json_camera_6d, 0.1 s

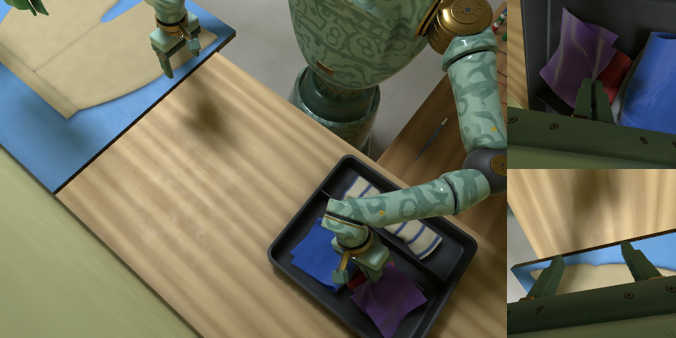R -177 -265 978, -1 42 91, -65 68 -33, 81. L 262 233 870, 43 67 61, -63 -26 73, 4. Base. Camera 933, 1 -41 -91
{"right": {"position": [-0.177, -0.265, 0.978], "rotation": [0.758, 0.594, -0.269, -0.652, 0.684, -0.328], "gripper": 0.081}, "left": {"position": [0.262, 0.233, 0.870], "rotation": [-0.648, 0.695, -0.312, -0.631, -0.261, 0.731], "gripper": 0.004}, "base": [0.000, 0.000, 0.000]}

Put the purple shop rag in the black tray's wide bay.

{"right": {"position": [-0.177, -0.265, 0.978], "rotation": [0.758, 0.594, -0.270, -0.652, 0.684, -0.328], "gripper": 0.081}, "left": {"position": [0.258, 0.231, 0.875], "rotation": [-0.649, 0.694, -0.311, -0.631, -0.262, 0.731], "gripper": 0.006}, "base": [0.000, 0.000, 0.000]}
